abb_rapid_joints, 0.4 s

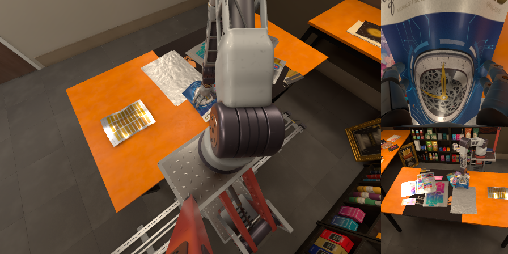R joints 34 60 124 1 -4 -124, 546 -223 7, 0 0 -100, 1 100 0, 126, tips 19 -83 140, 18 82 140, -18 82 140, -18 -83 140. Torso joints 527. Base. Camera 189 156 725, 32 -23 -92, -59 -81 0
MoveAbsJ [33.6,59.9,124.2,0.9,-4.4,-123.8], vmax, fine, tool0;
g_MoveTo 126.1;
Set_thumb [18.6,-82.6,139.6];
Set_index [18.4,82.0,140.2];
Set_middle [-18.4,81.6,140.4];
Set_ring [-18.4,-83.3,139.7];
Set_torso [527.5];
Set_base [0.0,0.0,0.0];

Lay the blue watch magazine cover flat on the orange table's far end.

MoveAbsJ [33.6,60.2,124.0,1.0,-4.3,-124.0], vmax, fine, tool0;
g_MoveTo 103.2;
Set_thumb [18.6,-62.6,149.3];
Set_index [18.4,57.8,150.3];
Set_middle [-18.4,57.8,150.0];
Set_ring [-18.4,-58.6,149.8];
Set_base [0.0,-0.2,0.0];
